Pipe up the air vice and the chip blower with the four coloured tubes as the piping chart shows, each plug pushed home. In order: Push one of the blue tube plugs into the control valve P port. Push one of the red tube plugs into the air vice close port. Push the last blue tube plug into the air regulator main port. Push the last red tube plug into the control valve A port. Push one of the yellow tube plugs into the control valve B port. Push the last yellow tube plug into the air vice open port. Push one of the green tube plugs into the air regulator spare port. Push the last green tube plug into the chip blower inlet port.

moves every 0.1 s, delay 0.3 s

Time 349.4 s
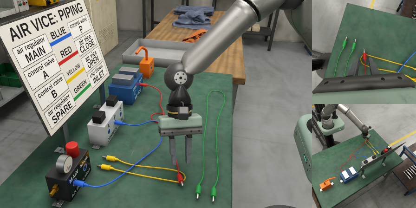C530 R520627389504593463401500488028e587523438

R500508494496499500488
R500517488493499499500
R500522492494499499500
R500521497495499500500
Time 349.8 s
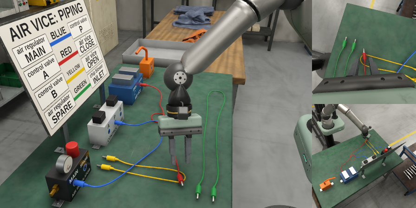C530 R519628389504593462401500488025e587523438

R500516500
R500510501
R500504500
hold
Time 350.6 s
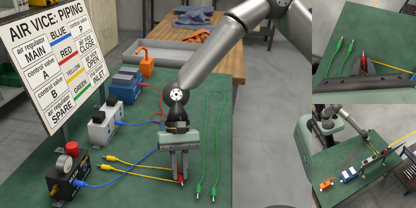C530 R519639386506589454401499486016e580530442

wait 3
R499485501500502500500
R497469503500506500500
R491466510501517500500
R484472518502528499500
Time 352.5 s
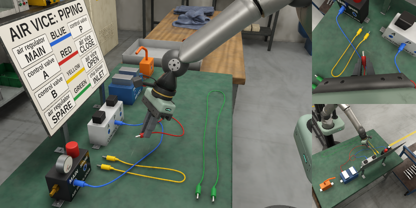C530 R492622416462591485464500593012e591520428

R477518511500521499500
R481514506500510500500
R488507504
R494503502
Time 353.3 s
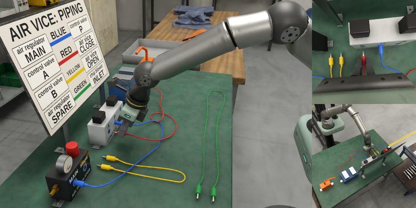C530 R474631428463593509524500597012e577538413

R496500501
R491500502
R490500502
R492500502
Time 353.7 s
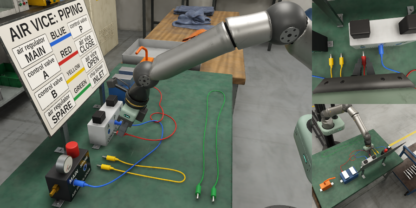C530 R474631428463593509524500597012e577539413

R495500501
R496500501
hold
hold
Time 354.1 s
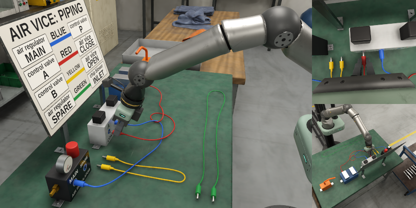C530 R471631428464593509524500597012e575542414

R493500501
R487501503501500502500
R482501504501500504500
R479500505
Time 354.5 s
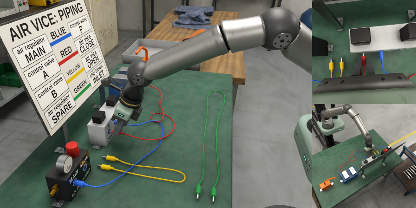C530 R470631429464593509524500597012e575542414

R477500505
R481500504501499506500
R491498502501499506500
R498498500500500504500
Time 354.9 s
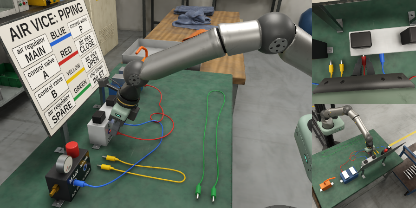C530 R468631429465593509524500597012e572546415

R502498499500500503500
R505497499500500501500
R505497499
hold
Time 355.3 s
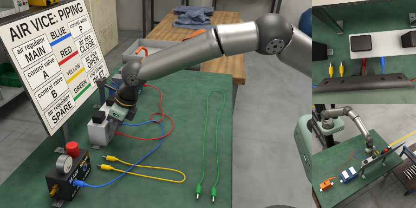C530 R467632429464593509524500597012e572546415

hold
R501499500500500500500 B500500500
hold
hold
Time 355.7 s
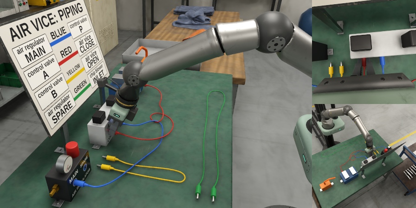C530 R467632429463592509523500597012e573545415

hold
R500500500
hold
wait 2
R500500500500500500516
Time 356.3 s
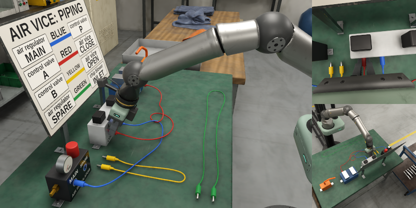C530 R467632429463593508523500597012e572545415

hold
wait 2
R501497500
R505487499
R508476495
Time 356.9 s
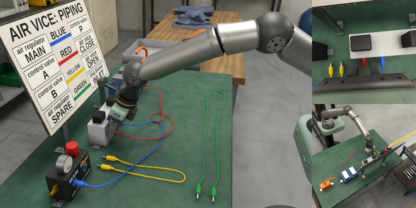C530 R466632429463593508523500597028e572545415

R511469483500501499500
R513472471
R511487460
R506502456
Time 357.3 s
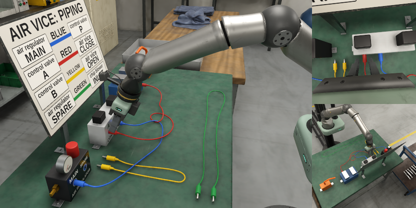C530 R469624428463593508524501597028e575541415

R500514464
R497519478
R496517491
R497512497
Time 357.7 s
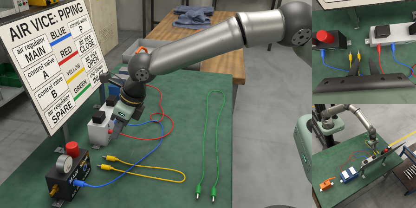C530 R473620410464593509524500597028e580537406

R498506500
R499503501
hold
R500501500
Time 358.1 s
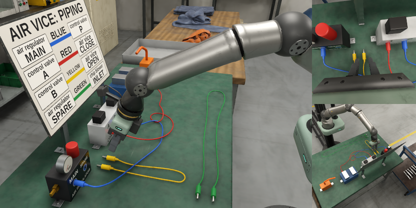C530 R471627406464593509524500597028e578542403

hold
hold
hold
hold
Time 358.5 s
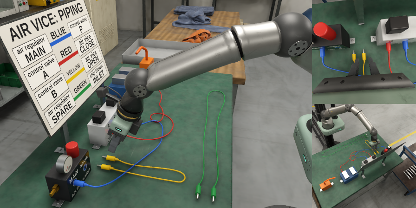C530 R471627406464593509524500597028e578543403

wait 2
R496510501
R493521502
R493525502501500500500
R497521500
R499515499
R500508500
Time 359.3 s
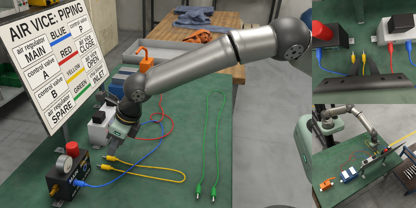C530 R470632407464593509524500597028e576546403

R500503500
hold
hold
R500500500500501500472
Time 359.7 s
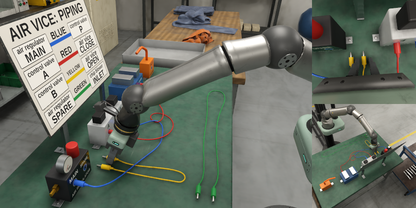C530 R469639407464593510524499597028e574550403

hold
hold
hold
hold
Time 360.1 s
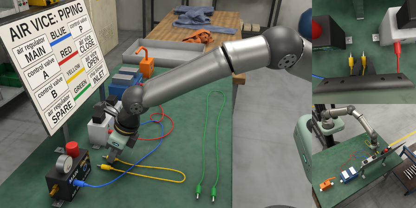C530 R469639407464593510525499597013e573550403

hold
R501486501
R502472504
R507464515
R513466528500499500500
R519475539e516469517
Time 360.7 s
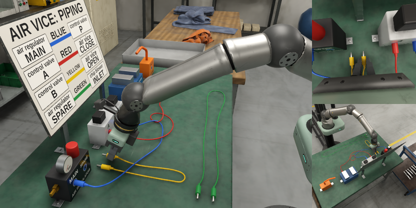C530 R469635407464593510525499597012e574549403

R523487547e514472520
R524495549e512476523
R524499551e511479526
R522503550499500499500e508483527
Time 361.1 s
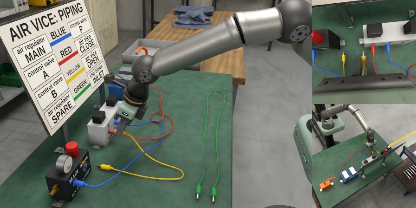C530 R476623421463593509524500597012e580536409

R518506549e504489527
R507515538500499500500e495501522
R494522526
R487519515
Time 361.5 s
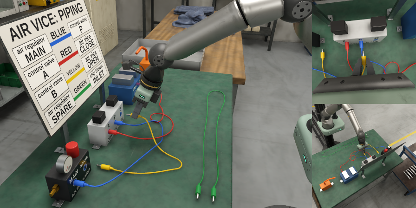C530 R486623444464593509524500597012e585527420

R486510507
R489504502
R494502501
hold
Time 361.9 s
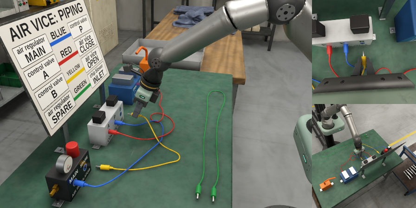C530 R483630454464593508523500597012e581530428

R499500500
hold
R500500500
R500499500
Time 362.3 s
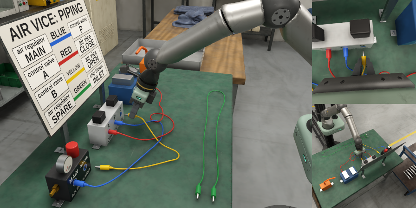C530 R481631454464593508523500597012e579533428

R495499501
R491500502
R490501503
R491499502
R490500502500500501500
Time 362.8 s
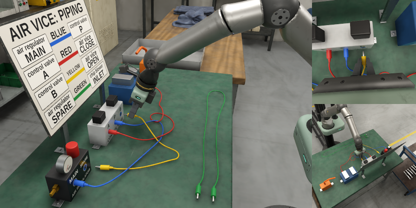C530 R480631454464593508523500597012e578533428

R487500503500500502500
R482500504501500503500
R479501505501500504500
R479501505
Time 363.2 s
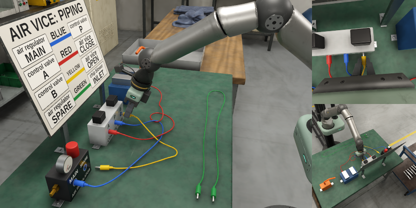C530 R476631455464593508523500597012e575536429

hold
R488500503501500505500
R495500501501500504500
R499500500501500503500
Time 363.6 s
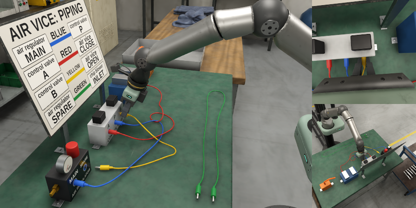C530 R474631456465593508523500597012e573540430

R502499500500500502500
R502499500500500501500
hold
hold
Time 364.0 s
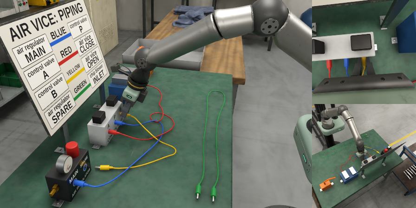C530 R474631456464593508523500597012e574539430

R500500500
hold
hold
hold
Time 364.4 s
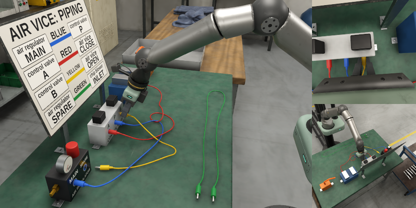C530 R474631456464593508523501597012e574538430

R501500500500500500516
hold
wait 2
R502495499
R506482496
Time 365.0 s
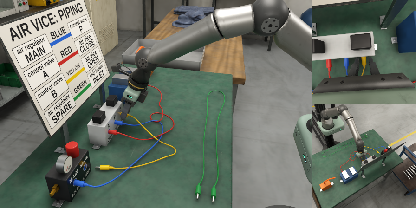C530 R474631456464593508524501597028e574538430

R508471487500499500500
R506470471500496500500
R502477455500494500500
R498488446501493500500
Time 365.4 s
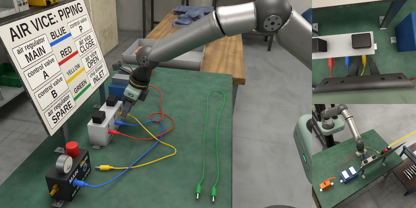C530 R475628455464593508523501597028e576536429

R494497444501493500500
R492502442500493500500
R492504442500493500500
R492504442500493500500
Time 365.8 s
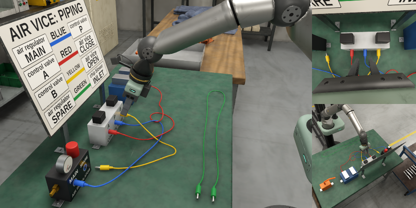C530 R476617437463593506515500599028e582530422

R492507446500493500500
R491512455500494500500
R491516469500496500500
R493516484
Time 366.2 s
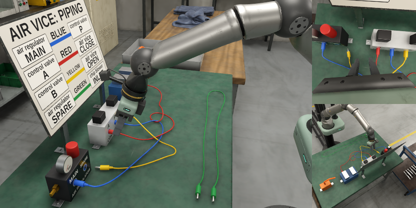C530 R473619411463593502505500600028e580535412

R496513495499499500500
R498508500
R499504501
hold
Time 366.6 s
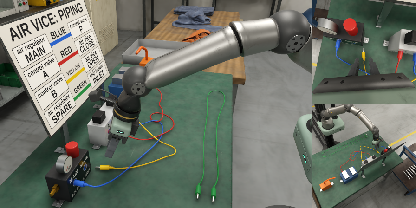C530 R469625397463593500498499600028e577543406

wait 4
R499500501
hold
hold
hold
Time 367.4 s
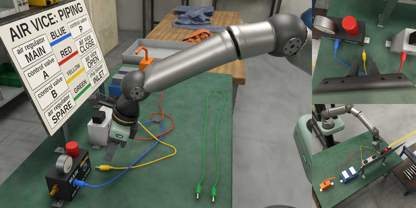C530 R469627397463593499498500600028e576544407

R495511500
R491521500
R492525500500501501500
R496521500e495513494
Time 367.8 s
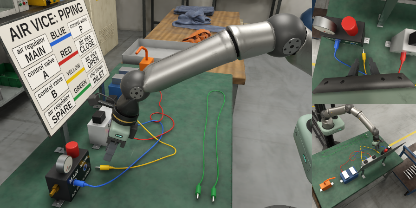C530 R468628397463593499498500600028e576544407

R499515500
R499509499
hold
R500501500
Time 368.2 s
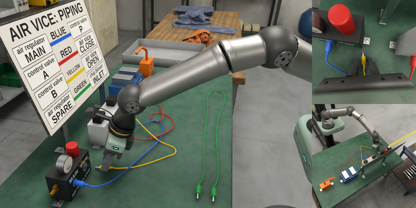C530 R465638397462593499499500600028e572551406

R501500500500500500472
R500500500
hold
hold
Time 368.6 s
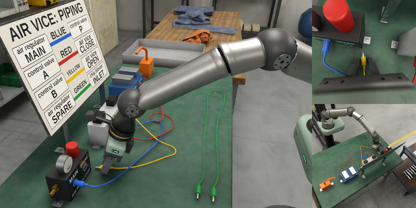C530 R465639397462592499499500600025e571552405

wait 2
R501484501
R502467505
R508461521500502500500
R513466538500503499500
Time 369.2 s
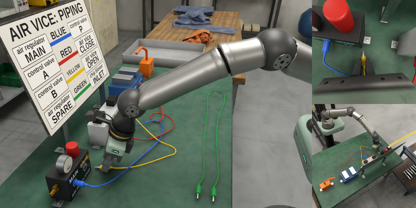C530 R465639397462593499499500600012e571552405

R518477549500504499500
R520491555501504500500
R521498558501504500500
R521499558500504500500
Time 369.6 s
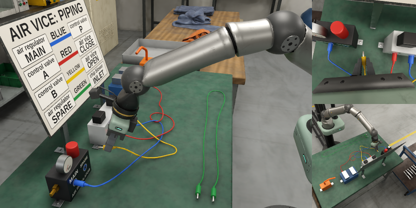C530 R468624406462592500501500600012e576541410

R521500558500504499500
R522500558500505499500
R521500558500505500500
R521500558500504500500
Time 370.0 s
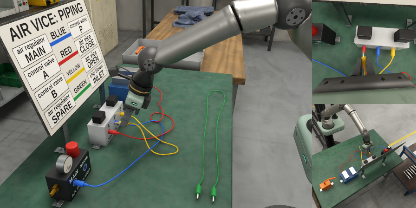C530 R478622431462592503507500600012e582530421

R521500558500504500500e507492524
R521500558500504500500
R520501558500504500500
R518504558500504499500
